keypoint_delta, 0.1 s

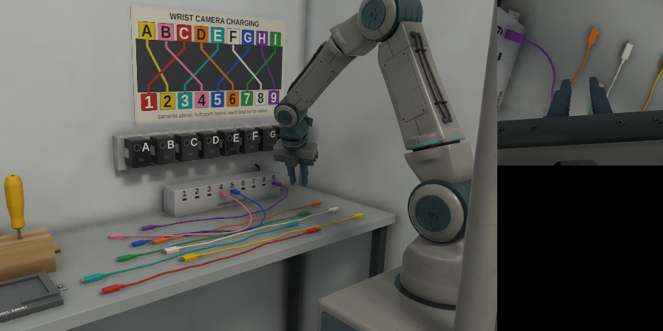R 147 309 1230, 17 91 37, 89 2 -45, 25. Camera 401, 0 21 98, 100 -2 0

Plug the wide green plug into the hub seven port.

R497509487520501499512500487
